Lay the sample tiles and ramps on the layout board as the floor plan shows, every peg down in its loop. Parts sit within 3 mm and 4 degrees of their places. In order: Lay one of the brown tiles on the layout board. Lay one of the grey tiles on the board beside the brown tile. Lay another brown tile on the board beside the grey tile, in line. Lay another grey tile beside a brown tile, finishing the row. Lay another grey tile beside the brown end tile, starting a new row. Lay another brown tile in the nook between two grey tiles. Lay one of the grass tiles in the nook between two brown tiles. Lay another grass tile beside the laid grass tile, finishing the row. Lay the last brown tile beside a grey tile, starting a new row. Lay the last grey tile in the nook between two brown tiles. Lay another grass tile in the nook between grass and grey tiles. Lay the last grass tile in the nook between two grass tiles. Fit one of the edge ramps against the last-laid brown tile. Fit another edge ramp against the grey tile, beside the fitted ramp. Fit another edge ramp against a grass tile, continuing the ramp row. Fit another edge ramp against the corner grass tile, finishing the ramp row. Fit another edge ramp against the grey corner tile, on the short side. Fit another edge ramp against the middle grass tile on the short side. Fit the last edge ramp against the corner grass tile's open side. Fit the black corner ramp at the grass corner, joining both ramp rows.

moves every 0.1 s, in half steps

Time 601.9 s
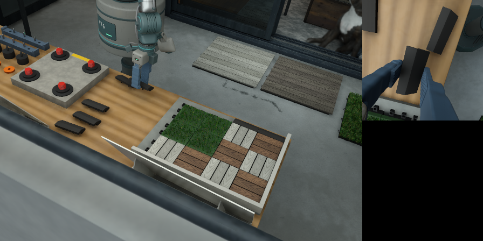C543 R479715530494599491553510584042e466574588

R609496473487496505500
R611496473487496505500
R611496475487496505500
R609498475486496507500
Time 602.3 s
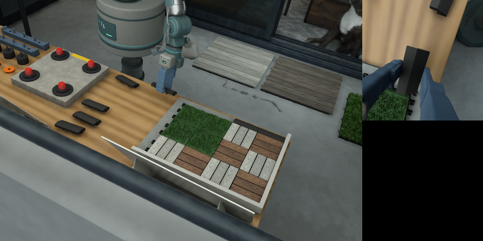C543 R503715523489598482550521584042e481579589

R609498473486498507500
R609498473487498505500
R609496473487496505500
R609496475485496505500
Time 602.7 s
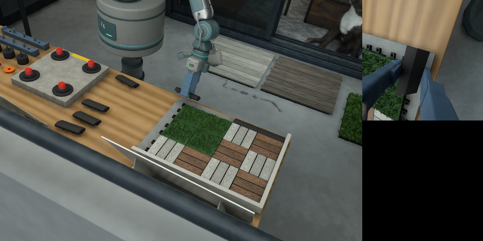C543 R526715517484595473547531583042e495587591

R611496473485496505500
R611496473485496505500
R609498475487496505500
R603502476489496504500
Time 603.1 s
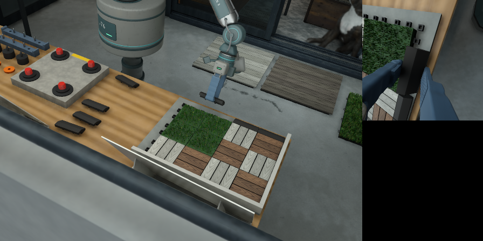C543 R549715511481592465544540580042e508600592

R592508480491498502500
R562518488
R530522494
R506514499
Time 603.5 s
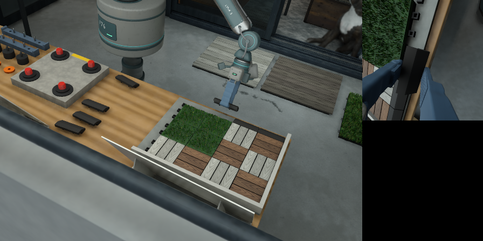C543 R561719508480590462543543579042e515614592

R500502502
hold
hold
R498498502
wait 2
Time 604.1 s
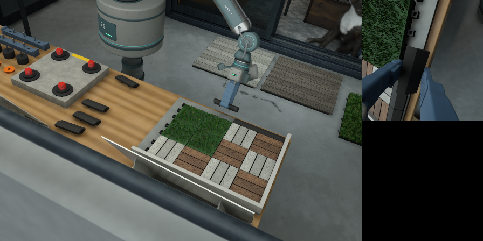C543 R560719508480590462543543579042e515615592

R496496501
hold
hold
hold
R495502497
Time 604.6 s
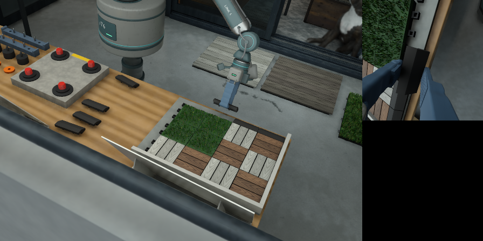C543 R560719508480590462543543579042e515614592

R490506490
R486512481498498500500
R487514475498496500500
R492514480
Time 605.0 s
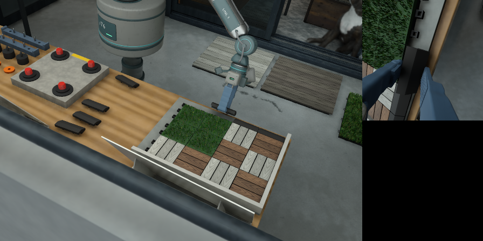C543 R558722504481590461542543580042e514617590

R496512489
R501506496
R500504500500500500511
hold
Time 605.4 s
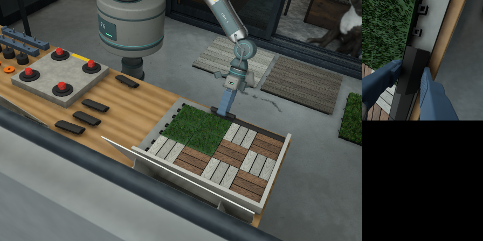C543 R558724502481590461542543580042e514621589

hold
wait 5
R499496504
hold
hold
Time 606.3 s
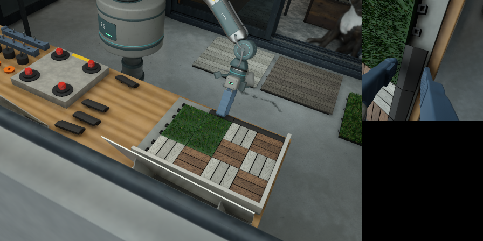C543 R558724502481590461542543580053e514621589

hold
R501484506
R500470508
R496456509
R484456511
